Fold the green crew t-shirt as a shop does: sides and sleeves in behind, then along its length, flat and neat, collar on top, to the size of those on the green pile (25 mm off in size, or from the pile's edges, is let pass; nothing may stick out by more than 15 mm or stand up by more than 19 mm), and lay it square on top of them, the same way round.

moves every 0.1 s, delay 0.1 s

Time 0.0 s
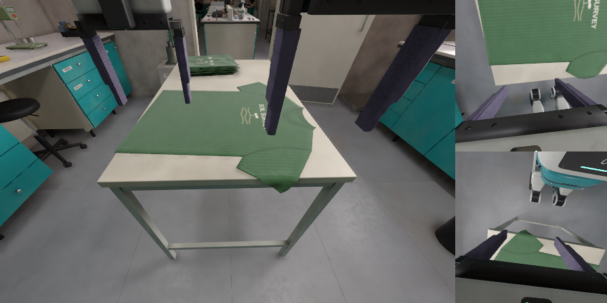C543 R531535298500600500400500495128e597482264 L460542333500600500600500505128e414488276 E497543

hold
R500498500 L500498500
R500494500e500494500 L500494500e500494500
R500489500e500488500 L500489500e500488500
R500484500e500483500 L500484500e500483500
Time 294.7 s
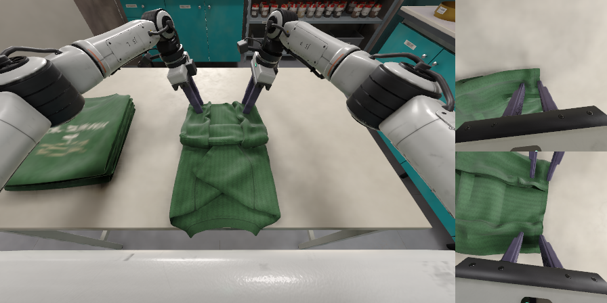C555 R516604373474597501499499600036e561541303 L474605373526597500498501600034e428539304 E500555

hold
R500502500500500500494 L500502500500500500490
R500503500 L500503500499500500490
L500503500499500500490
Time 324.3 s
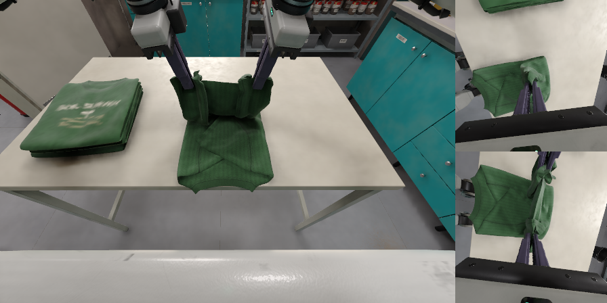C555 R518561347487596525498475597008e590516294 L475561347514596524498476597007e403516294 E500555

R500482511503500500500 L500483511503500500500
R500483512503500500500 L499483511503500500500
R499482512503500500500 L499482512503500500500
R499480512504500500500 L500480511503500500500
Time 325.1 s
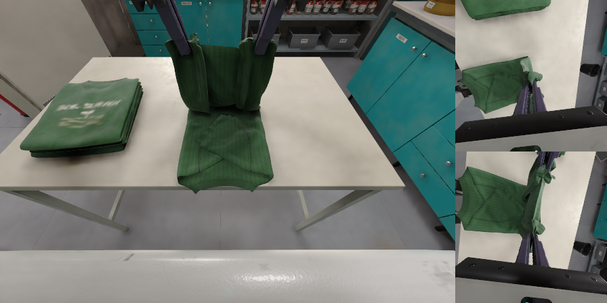C555 R518543357487593534498465594008e584508294 L474544358515593533499467594007e409509294 E500555

R500480512505501500500 L499480511505500500500
R500483512505500500500 L500483511505500500500
R500486512505500500500 L500487513505500500500
R500491514506500500500 L500492514506500500500
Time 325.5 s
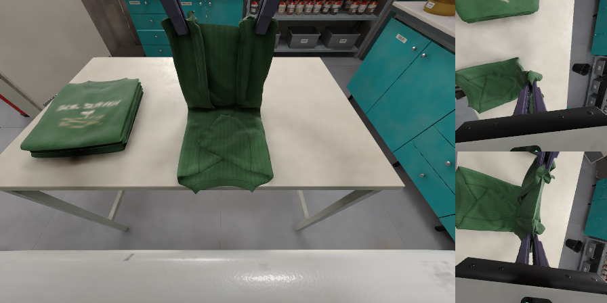C555 R518536362487591539498460592008e582505294 L474536362515591539499461592007e410505294 E500555

R499496515507500500500 L499496515506500500500
R499499517508500500500 L499498517507500500500
R499500519508500500500 L500500519508500500500
R500500520508500500500 L499501520509500500500
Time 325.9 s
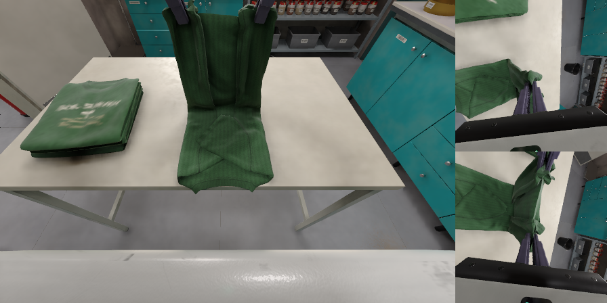C555 R518534370487586549498450587008e581506294 L474534370515586548499452588007e411506294 E500555

R499500520509500500500 L499500520509500500500
R499500520508500500500 L499500520508499500500
R500501519507500500500 L500501519507500500500
R500504519507500500500 L500504519507500499500
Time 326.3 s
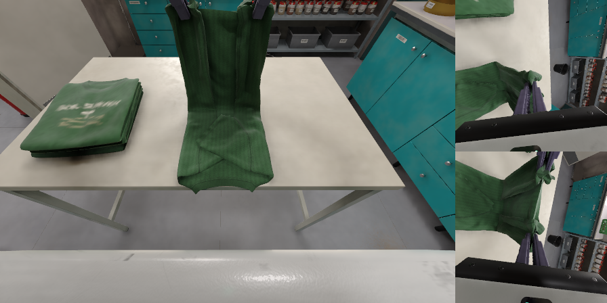C555 R518534377487580558498441581008e581507295 L474534378515581557498442582007e410507294 E500555

R500507519506500500500 L500507518506500499500
R500509519506500500500 L500509518506500500500
R500510518506500500500 L500510517506500500500
R500511515505500500500 L500511515504500500500
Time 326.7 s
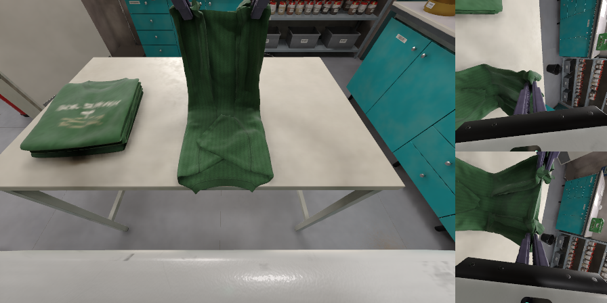C555 R518537387487574566498433574008e581511296 L474538387515574565498434575007e410512296 E500555

R500510512503500500500 L499510513503500500500
R500508509502500500500 L500508509503500500500
R499505506502500500500 L500505506
R500502503 L499502503
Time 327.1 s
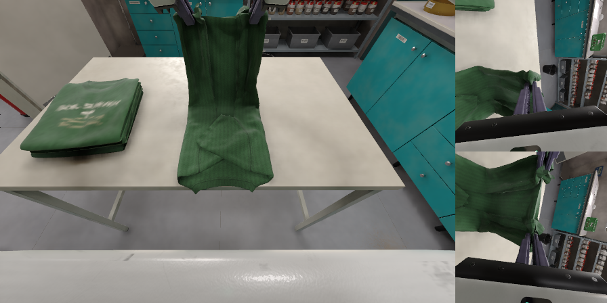C555 R518541392487571569497430572008e580513297 L474542392515571568498431572007e411514297 E500555

hold
hold
hold
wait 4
R500500498499500500500 L500500498499500500500
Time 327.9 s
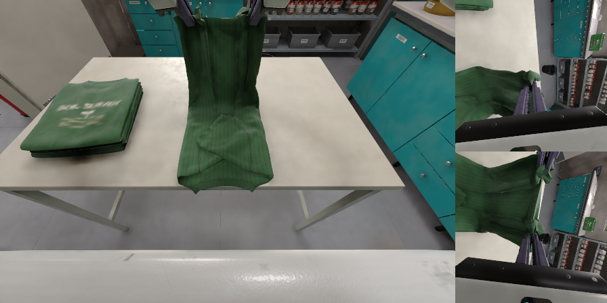C555 R518542392488571569497430571008e580514297 L474542392515571568498431572007e411514297 E500555

R500500496497500500500 L500500495498500500500
R500500493496500500500 L501499492497500500500
R500500489495501500500 L500500490495500500500
R500501486494501501500 L501501487493500500500
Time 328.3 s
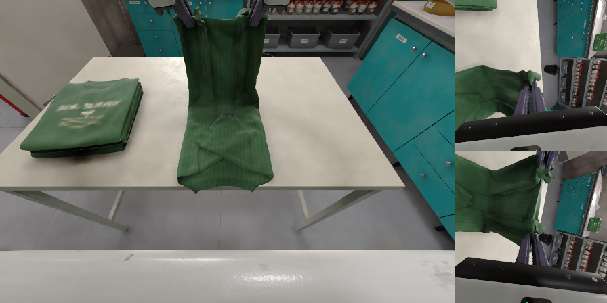C555 R518542389488575565498434575008e580513297 L474542389515575564498435576007e411513297 E500555

R501502485493500501500 L500501485493500500500
R502503485492500500500 L500501484493500501500
R500503484492500500500 L500502484492500501500
R499504483493500500500 L500504483492500500500
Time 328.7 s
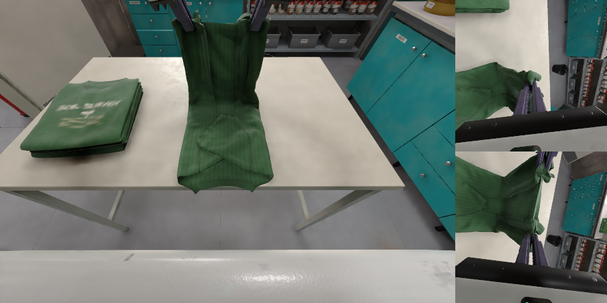C555 R518543382487582556499443582008e580512297 L474543382515582556498444583007e412512297 E500555

R501504483493500500500 L500504482493500500500
R501504482492500500500 L500504482493500500500
R500505481492500500500 L501505482492500500500
R500506481492500499500 L500507482492500500500
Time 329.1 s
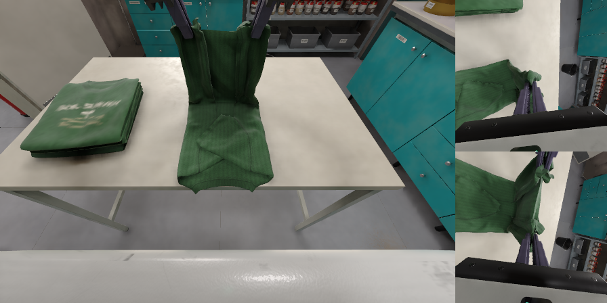C555 R518545374487587547499453588008e580511296 L474545374515587546498454589007e411511296 E500555

R501507482493500499500 L500507481492500500500
R500507482493500500500 L500507481493500500500
R501507481493500500500 L501507482493500500500
R501508481493500500500 L501508482493500500500
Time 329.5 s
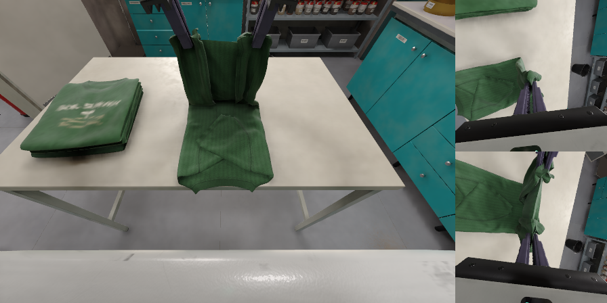C555 R518548366487592537499462593008e582511296 L474548366515592536498463593007e410512296 E500555

R501509482493500500500e503499499 L500508482493500501500
R500508484493500500500 L500508483493500501500
R500507485494500500500 L501508486494500500500
R501506488496500500500 L500506490496500500500
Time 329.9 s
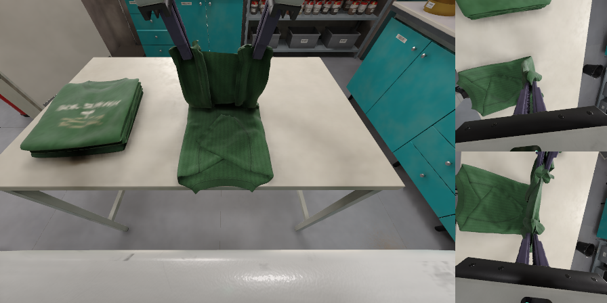C555 R518551359487595528499471596008e583512296 L474552359514595528498472596007e409512296 E500555

R501503493497500500500 L500504493497500500500
R500501497
R500501499
hold
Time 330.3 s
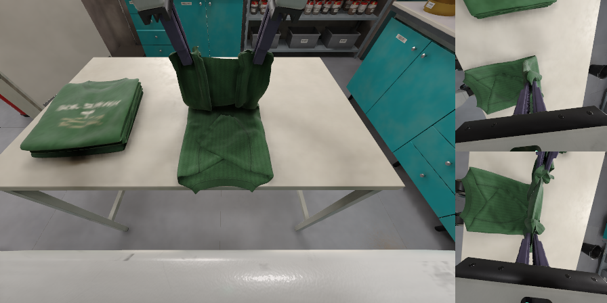C555 R518552357487596526499474596008e584512296 L474553357514596525498475597007e409513296 E500555

hold
R500500500
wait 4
R500500497499500500500 L500500497
R500501495498499500500 L500501494499500500500
R500502492498499500500 L500502491498500500500
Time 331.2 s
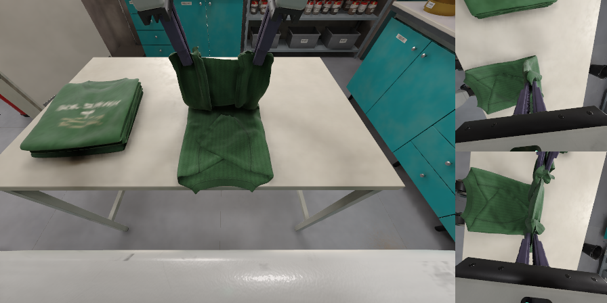C555 R518553356487596525498475597008e584512296 L474553356514596525499475597007e409513296 E500555

R501503489498500500500 L500503489497500500500
R501504487497500500500 L500504487497500500500
R501505486496500500500 L501504486497500500500
R500506486496500500500 L501505486497500500500
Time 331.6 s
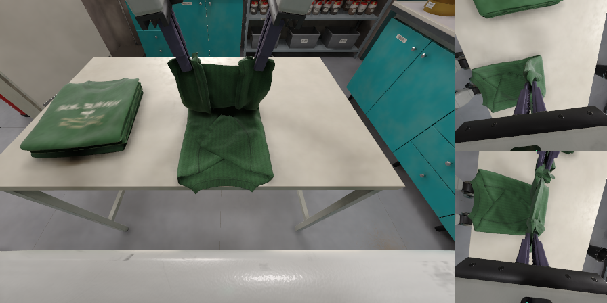C555 R519554350487597521498479598008e586513295 L475555350514597521499479598007e407514295 E500555

R500506486497500500500 L500506486497500500500
R501506485497500500500 L500507486496500500500
R501507485497500500500 L500507486496500500500
R501508486496500500500 L501509486496500500500
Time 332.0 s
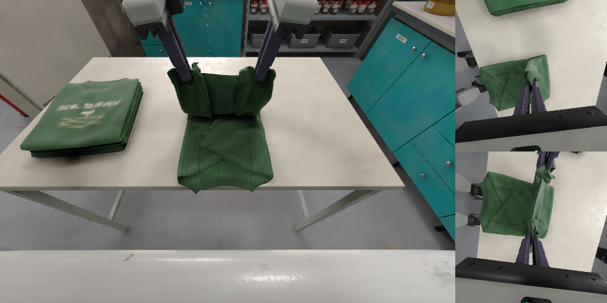C555 R519557344486598517498483598008e588515294 L475557344514598516499484599007e405515295 E500555

R501510486496500500500 L501510486497500500500
R500511485497500500500 L500511486497500500500
R500511485497500500500 L500511486497500500500
R501512486496500500500 L500512486496500500500e494502497
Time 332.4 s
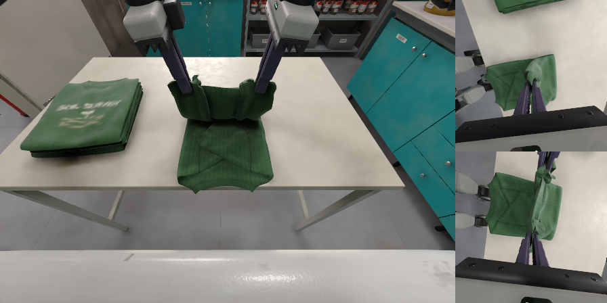C555 R519561338486598513498487599008e590516294 L475562338514598513498488599007e403517294 E500555

R501512487 L500512487
R500509490498500500500 L500509491498500500500
R500506494498500500500 L500506493498500500500
R500503497
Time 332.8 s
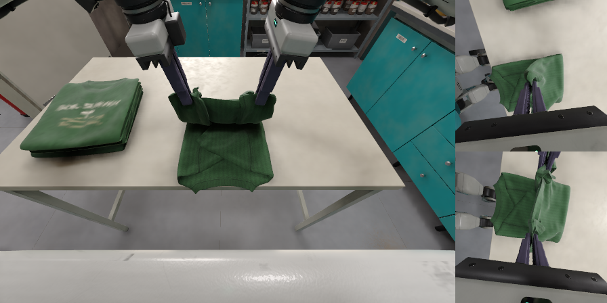C555 R519566333486599509498491600008e593519293 L475566333514599509498491600007e401518293 E500555

L500501499
hold
hold
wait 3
R500502499 L501502499
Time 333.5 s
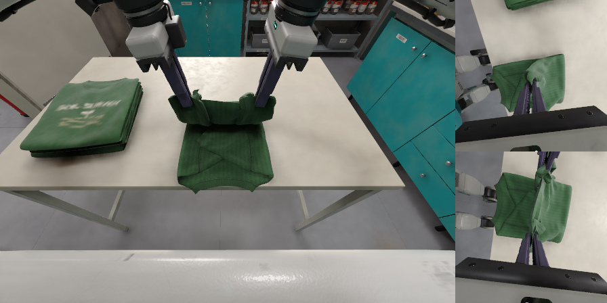C555 R519566333486599508498491600008e593519293 L475567333514599508498492600007e401518293 E500555

R501505497501500500500 L501504498
R501508496 L500507496
R500510494501500500500 L499510494501500500500
R500513492 L499513493502500500500
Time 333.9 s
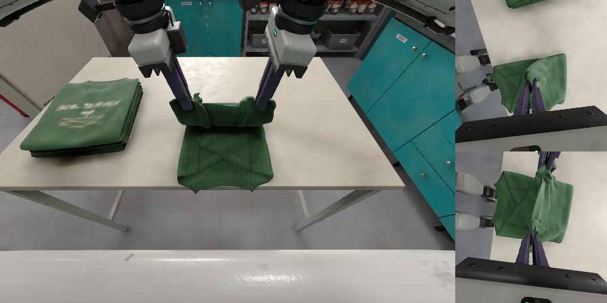C555 R519569331486599510498490599008e594521293 L475570331514599509498491600007e400520293 E500555

R501515491501500500500 L500515492
R501516491502500500500 L500517490501500500500
R500517490502500500500 L500517491502500500500
R500517489502500500500 L500516491502500500500
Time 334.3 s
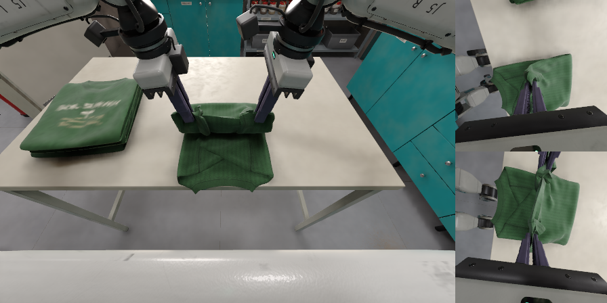C555 R519577327486598513498487599008e597524292 L475577327514598512498488599007e396523292 E500555

R501516490502500500500 L500516491502500500500
R501516490502500500500 L500517490502500500500
R500517490502500500500 L500517490502500500500
R500517490502500500500e505502497 L500516491503500500500
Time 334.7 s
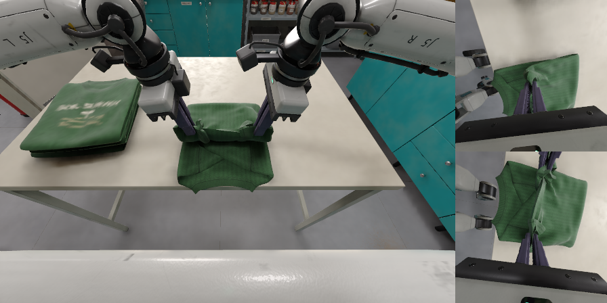C555 R519584322486598516498483599008e600527290 L475584323514598516498485599007e394526291 E500555

R501516490503500500500e505504497 L500515491503500500500
R501515491503500500500e506506497 L500515491503500500500
R500515491503500500500 L500515492503500500500
R500514492503500500500 L500513493503500500500
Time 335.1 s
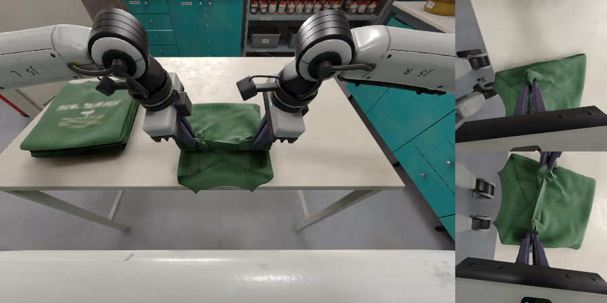C555 R519591318486597521498478598008e602529289 L475591319514597521498479598007e392529289 E500555

R500512493503500500500 L500512494503500500500
R501510495502500500500 L500510495502500500500
R500507496502500500500 L500507496502500500500
R500505497 L500505497
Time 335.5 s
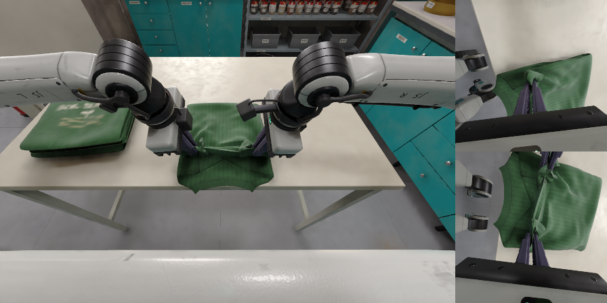C555 R519596315486596525498474597008e603531289 L475595317514596525498475597007e391531289 E500555

R500504498 L500504498
L500502500500500500500
L500501500
hold
